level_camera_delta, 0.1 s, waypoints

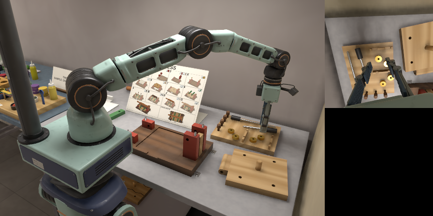R 420 551 934, 0 100 -1, -32 -1 -95, 51. Base. Camera 1500, 0 45 89, 100 0 0

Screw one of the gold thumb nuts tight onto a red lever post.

R500499499500500500500 B500501500
